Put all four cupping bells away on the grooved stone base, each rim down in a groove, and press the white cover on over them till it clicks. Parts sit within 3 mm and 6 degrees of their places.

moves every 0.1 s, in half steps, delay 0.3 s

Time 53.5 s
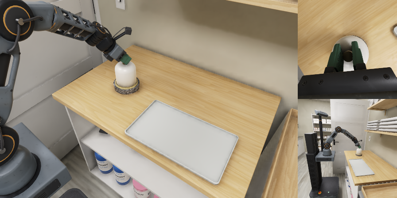C542 R473629455556577532551500414020e413550372

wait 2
R500510500
R500516500
R500522500
R499530502499500502500
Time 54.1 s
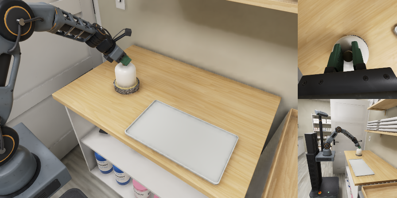C542 R472630455556577532551500414020e413550372

R501536503
R499540502
R499542502
hold
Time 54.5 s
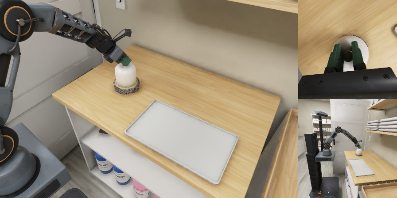C542 R473630455556576533551500414021e413551373

hold
R499534502
R499526502
R499518502
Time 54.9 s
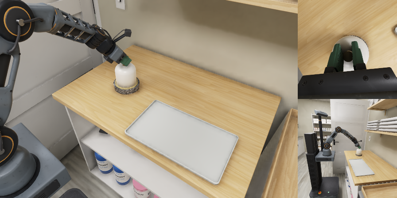C542 R473630455556576534551501414020e413551373

R499510502
R499502502
R499494502
hold
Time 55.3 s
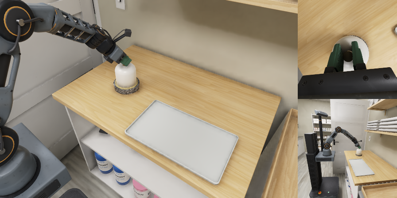C542 R473630455556576533551501414020e413550372

hold
hold
R498494499500500500519
hold
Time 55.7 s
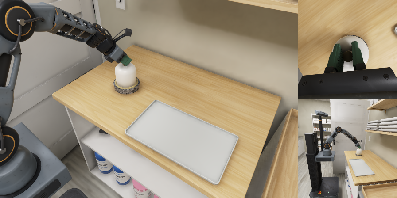C542 R473630455556577532551500414020e413551372

R498494499
hold
hold
hold
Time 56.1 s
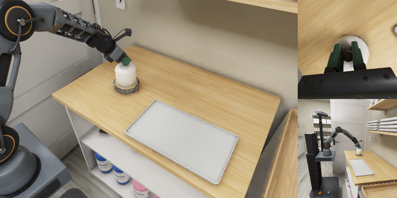C542 R473630455556577532550500414023e413550372

hold
hold
hold
hold
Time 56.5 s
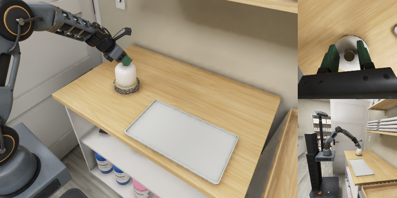C542 R472629455556577532551500414039e413550372

R500484500500500500540
R497466497500500500540
R479450487500500500540
R459446477500500500540
R441454467500500500540
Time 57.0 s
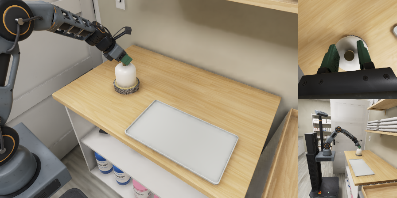C542 R472626455556577532550500414039e412549371

R437470461499500502540
R445480468499500502537
R461488477
R481496488
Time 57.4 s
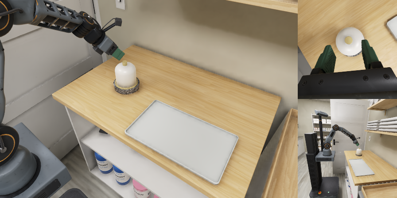C542 R461616448555577533551500414065e405542361

hold
R500500500
R500500500
hold
